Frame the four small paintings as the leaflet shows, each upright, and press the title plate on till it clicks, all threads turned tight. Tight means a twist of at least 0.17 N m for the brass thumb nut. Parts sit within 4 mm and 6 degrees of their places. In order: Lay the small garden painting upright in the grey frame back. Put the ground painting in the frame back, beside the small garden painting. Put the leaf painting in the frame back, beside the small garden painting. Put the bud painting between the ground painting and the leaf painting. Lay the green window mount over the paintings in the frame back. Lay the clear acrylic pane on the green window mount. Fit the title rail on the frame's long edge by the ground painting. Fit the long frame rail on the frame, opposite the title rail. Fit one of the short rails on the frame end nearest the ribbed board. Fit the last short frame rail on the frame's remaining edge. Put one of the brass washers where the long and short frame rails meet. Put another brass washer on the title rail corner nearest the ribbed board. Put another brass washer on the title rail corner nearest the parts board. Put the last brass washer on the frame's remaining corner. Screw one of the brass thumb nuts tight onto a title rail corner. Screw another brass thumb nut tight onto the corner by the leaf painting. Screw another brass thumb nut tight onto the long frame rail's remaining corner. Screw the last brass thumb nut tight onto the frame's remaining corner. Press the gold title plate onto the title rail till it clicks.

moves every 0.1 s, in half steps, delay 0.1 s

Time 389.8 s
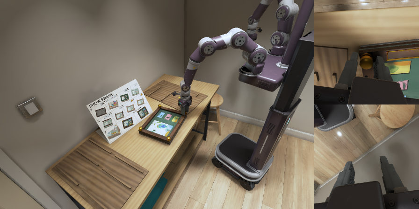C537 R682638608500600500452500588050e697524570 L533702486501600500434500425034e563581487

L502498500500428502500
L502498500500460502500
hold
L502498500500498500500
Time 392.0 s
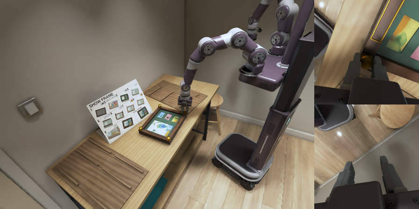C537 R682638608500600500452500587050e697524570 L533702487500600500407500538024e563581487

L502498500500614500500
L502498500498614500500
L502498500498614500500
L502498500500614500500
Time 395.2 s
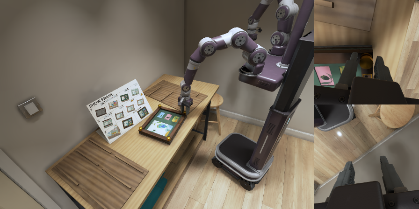C537 R682638608500600500452500588050e697524570 L533702487500600501582500442033e563582487

L502498500500386500500
L502498500500386500500
L502496500500386500500
L502496500502386500500
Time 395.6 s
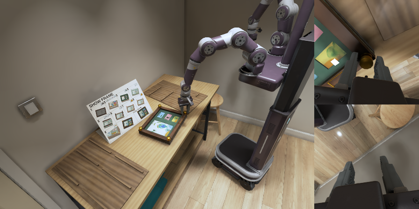C537 R682638608500600500452500588050e697524570 L533702487500600500596500526033e563582487

L502498500502388500500
L502498498500388500500
L502498500500386500500
L502498500500386500500
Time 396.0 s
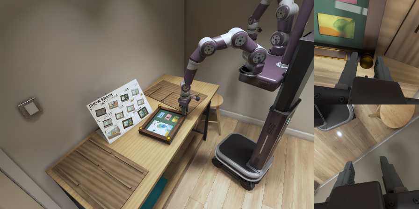C537 R682638608500600500452500588050e697524570 L533702486500600500542500591033e563581487

L502498500500386502500
L502498500502386502500
L504498499502386500500
L504498499502386500500
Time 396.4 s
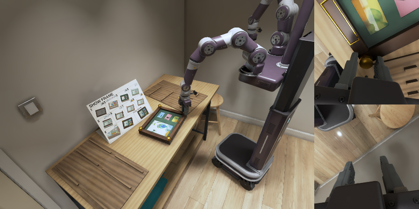C537 R682638608500600500452500588050e697524570 L533702486500600500456500590033e563581487

L502498500500386500500
L502498500500386500500
L502498500500386502500
L502498500500386502500
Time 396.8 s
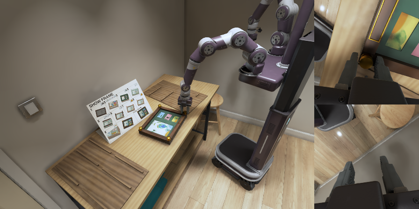C537 R682638608500600500452500588050e697524570 L533702487500600500403501524033e563582487

L502496500502386500500
L502496500502386500500
L502498500500386500500
L504498499500390500500
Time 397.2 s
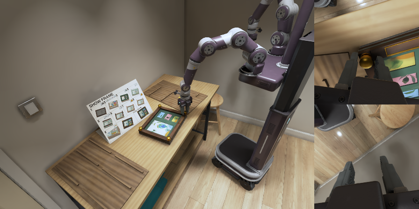C537 R682638608500600500452500588050e697524570 L533702486501600500420501440033e563581487

L504498499500406502500
L502498500500428502500
L500498500500460500500
hold
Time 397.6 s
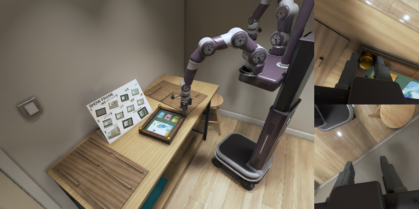C537 R682638608500600500452500588050e697524570 L533702486500600500469500405033e563581487

hold
L504498499
L504498499500500500482
hold
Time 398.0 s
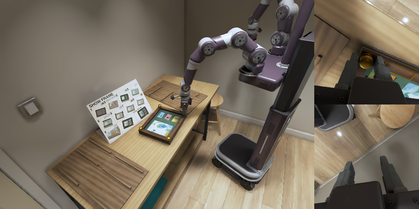C537 R682638608500600500452500588050e697524570 L533702486501600500474500403028e563582487

hold
hold
L502498500500504500500
L502498500500526500500
L502498500500550500500
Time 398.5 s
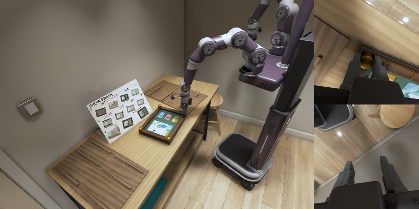C537 R682638608500600500452500588050e697524570 L533702486501600500473500404024e563582487

L502498500500580500500
L502498500500604500500
L502498500500612500500
L502498500498612500500
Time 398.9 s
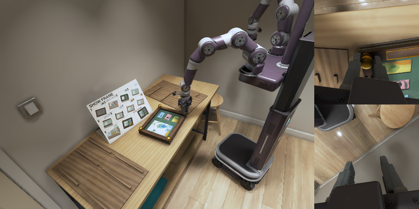C537 R682638608500600500452500587050e697524570 L533702486501600500418501443024e563582487

L502498500498614500500
L502498500500614500500
L502498500500614500500
L502498500500614500500
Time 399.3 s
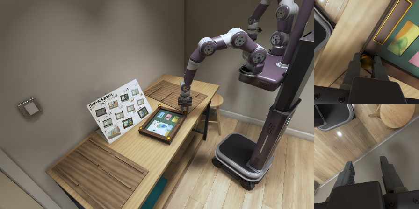C537 R682638608500600500452500587050e697524570 L533702486500600499404500527024e563582487

L502498500500614500500
L502498500500614500500
L502498500500614500500
L502498500498614500500
